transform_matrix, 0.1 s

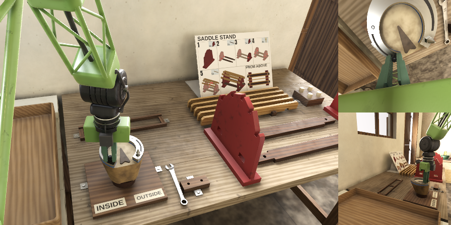R 661 97 128, 0 0 -100, 36 -93 0, 12. Base. Camera 173 -189 692, 79 21 -57, 30 -95 7
matrix: 0.934 0.357 0.004 0.661 0.357 -0.934 0.001 0.097 0.004 0.000 -1.000 0.128; gripper: 0.012
base: 0.000 0.000 0.000

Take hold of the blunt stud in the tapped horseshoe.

matrix: 0.914 0.405 0.003 0.661 0.405 -0.914 0.001 0.097 0.004 0.000 -1.000 0.128; gripper: 0.022
